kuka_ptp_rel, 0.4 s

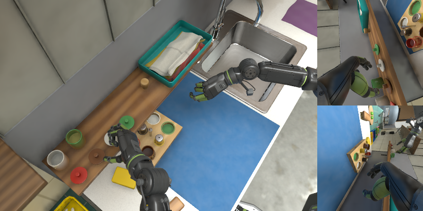R joints 84 57 -82 86 113 -39 -93, 633 -243 175, 75 3 -66, -4 100 0, 43, tips 15 18 125, 24 75 125, 6 76 125, -10 40 66, -21 39 60. L joints 103 37 -90 84 56 -46 -16, 700 175 312, 74 38 -56, -49 87 -6, 67, tips 15 -6 125, 24 -87 126, 6 -88 126, -10 -40 66, -22 -40 59. Torso joints 476. Base. Camera 427 283 1038, 29 -38 -88, -79 -61 0

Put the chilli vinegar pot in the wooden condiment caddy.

R: GRIP(42.8)
L: PTP_REL {A1 -1.47, A2 -4.95, A3 0.47, A4 -13.66, A5 5.52, A6 4.47, A7 -9.49}
L: GRIP(67.2)
